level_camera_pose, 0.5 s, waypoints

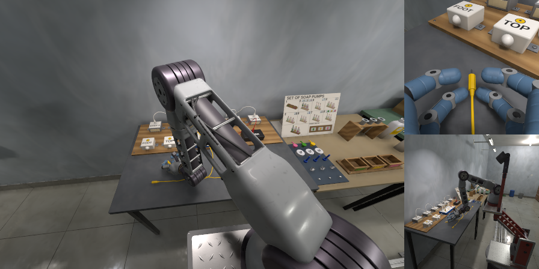R -185 654 440, -62 50 60, 70 0 72, 22, tips 18 -19 131, 18 19 130, -18 13 146, -18 -13 147. Base. Head -6 45. Camera 692, 0 70 71, 100 0 0
R454663360438550560570500572022t500500500i500500500m500500500r500500500 B500500500 E500500

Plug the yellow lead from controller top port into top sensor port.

R453666361438550560570500572022m500501499
